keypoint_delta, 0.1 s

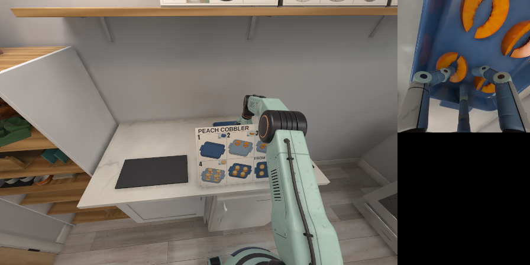R 284 626 646, 0 100 7, -6 -7 100, 36, tips 0 -27 147, 22 13 147, -22 13 146. Base. Camera 656, 0 69 72, 100 0 0

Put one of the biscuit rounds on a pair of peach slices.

R508473496501507483505488551t500482500i516509500m484509500 B500500500
